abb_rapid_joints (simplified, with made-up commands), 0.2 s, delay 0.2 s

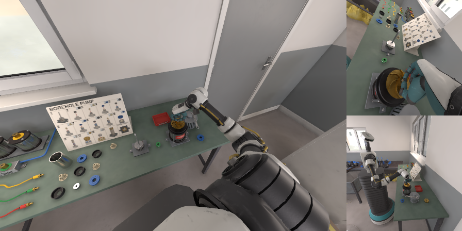R joints 10 50 107 74 -80 -34, 444 -359 170, 0 0 -100, 65 76 0, 0, tips 17 36 106, 19 57 107, 6 43 67, -9 40 60, -21 39 54. Torso joints 412. Base. Head -35 45. Camera 61 -53 716, 57 -40 -71, -57 -82 0
MoveAbsJ [10.4,49.8,106.7,74.3,-79.8,-34.4], v10, fine, tool0;
g_MoveTo 0.0;
Set_thumb [16.6,36.1,105.7];
Set_index [18.8,57.5,107.4];
Set_middle [6.4,43.4,66.8];
Set_ring [-9.3,39.8,59.7];
Set_little [-20.6,39.3,54.2];
Set_torso [411.7];
Set_base [0.0,0.0,0.0];
Set_head [-35.0,45.0];

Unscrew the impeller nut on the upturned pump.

MoveAbsJ [13.9,48.3,103.3,78.0,-85.6,-43.5], v80, fine, tool0;
g_MoveTo 6.9;
Set_thumb [16.4,30.0,106.7];
Set_index [18.3,63.2,107.9];
Set_middle [6.4,43.4,69.3];
Set_ring [-9.3,39.8,62.0];
Set_little [-20.5,39.3,55.5];
Set_base [-0.2,-0.1,-0.1];
